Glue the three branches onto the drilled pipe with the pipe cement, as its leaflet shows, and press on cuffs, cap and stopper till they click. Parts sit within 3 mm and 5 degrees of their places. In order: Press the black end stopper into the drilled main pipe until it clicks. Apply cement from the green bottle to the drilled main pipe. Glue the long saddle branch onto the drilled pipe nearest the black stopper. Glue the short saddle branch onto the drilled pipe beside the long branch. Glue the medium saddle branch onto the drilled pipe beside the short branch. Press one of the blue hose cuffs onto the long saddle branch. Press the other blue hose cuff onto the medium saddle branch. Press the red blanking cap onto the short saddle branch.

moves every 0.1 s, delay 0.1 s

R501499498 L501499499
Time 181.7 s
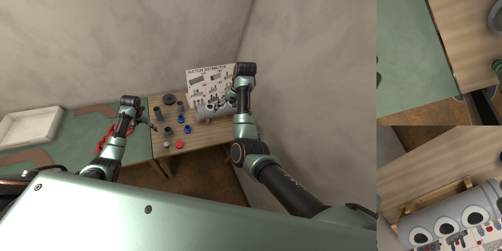C557 R555633364500600500401500516126t500425646i512574647m488574647e551602289 L431670357500600500599500484126t500575645i512426647m488426647e422622278 E509556

L501494500501500500500
L501486503502500499500
L501477505503500499500
L502470507505500499500
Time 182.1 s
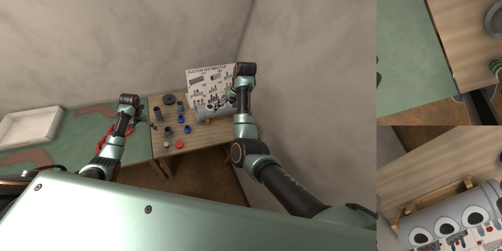C557 R555633364500600500401500516126t500425646i512574647m488574647e551602289 L431665359501600502599500484126t500575645i512426647m488426647e421621279 E509556

L502468507505500499500
L502471505504500499500
L502475504
L501481501
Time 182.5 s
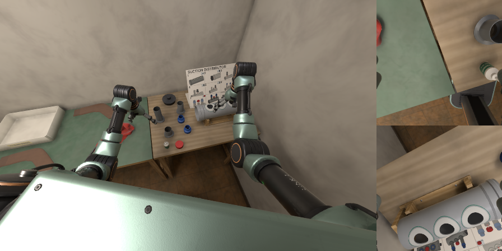C557 R555633364500600500401500516126t500425646i512574647m488574647e551602289 L432653362502600509599499484126t500575645i512426647m488426647e419619282 E509556

L500489499
R500499499 L500495499500500501500
L501498499
hold
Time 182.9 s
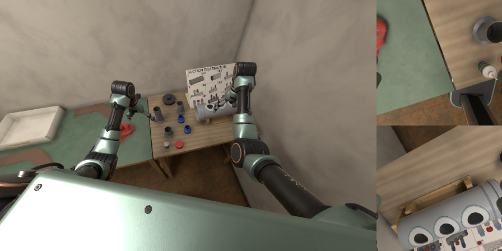C557 R555633364500600500401500516126t500425646i512574647m488574647e551602289 L432650362501600509599500484126t500575645i512426647m488426647e419619283 E509556

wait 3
L501498498
hold
hold
L501499498
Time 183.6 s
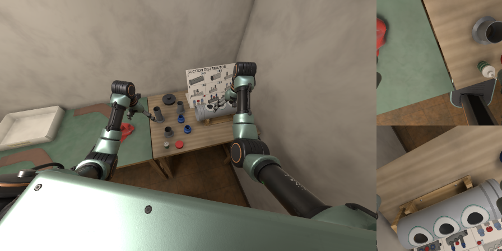C557 R555633364500600500401500516126t500425646i512574647m488574647e551602289 L432650362501600509599500484126t500575645i512426647m488426647e419619283 E509556

B501501503
B505504512
B509508523
B514513535
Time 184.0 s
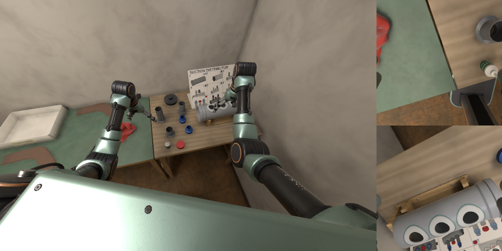C557 R555633364500600500401500516126t500425646i512574647m488574647e550602290 L431649362501600509599501484126t500575645i512426647m488426647e418619284 E509556

B518517546
B521520554
B524523562
B526526569
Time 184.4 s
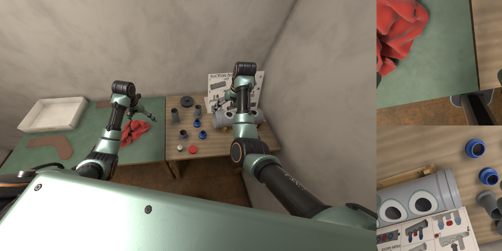C557 R555634364500600500401500516126t500425646i512574647m488574647e550602289 L432650362501600508599500484126t500575645i512426647m488426647e419619283 E509556

B528528574
B528529576
B528528575
B528528575
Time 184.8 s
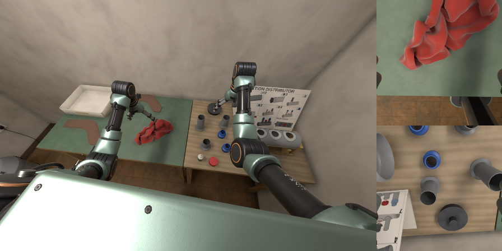C557 R555634364500600500401500516126t500425646i512574647m488574647e551602288 L432650361501600508599500484126t500575645i512426647m488426647e419619282 E509556

B528528574
B525525567
B522522559
B519519552
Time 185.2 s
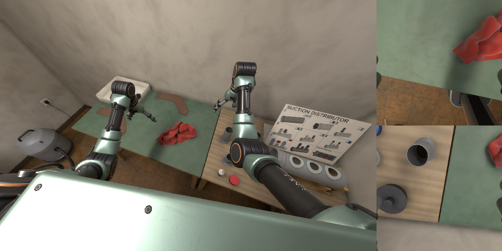C557 R555634363500600499401501516126t500425646i512574647m488574647e551602287 L432650361502600508599500484126t500575645i512426647m488426647e420619281 E509556

B517515543
B513511532
B508508521
B504504510
